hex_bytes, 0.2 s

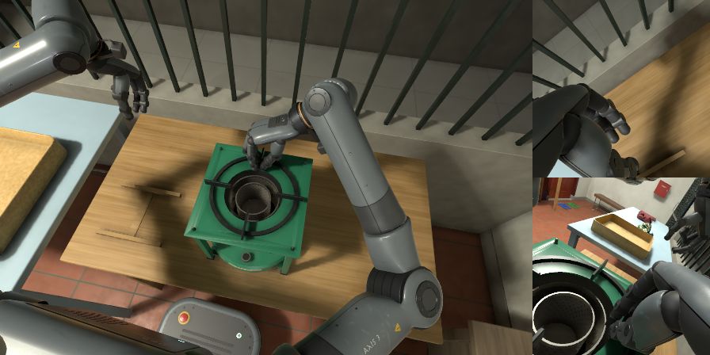R -8 537 338, -18 97 -18, -98 -15 15, 0, tips 17 39 123, 24 55 125, 6 54 124, -13 53 120. L -304 491 456, -2 90 -43, -16 -42 -89, 29, tips 17 -24 124, 26 -69 125, 6 -69 125, -13 -40 66. Base. Camera 1520, 1 87 49, 100 -1 0

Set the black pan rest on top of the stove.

8098067F5800800800FFF7F679881A80084D81A80082780D80082B804800800800800800800B3A800800800800800800800800800800800800800800800
